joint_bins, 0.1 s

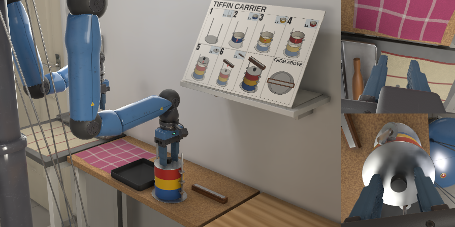R joints 10 -10 109 0 -99 -97, 367 -265 141, 0 0 -100, -100 4 0, 46. L joints 6 7 98 0 -106 -101, 477 256 186, 0 0 -100, -100 9 0, 32. Torso joints 830. Base. Camera -792 -1335 876, 69 64 -34, 68 -74 0

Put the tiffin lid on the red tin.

128 128 130 128 126 128 126 128 128 128 128 128 128 87 128 128 128 128
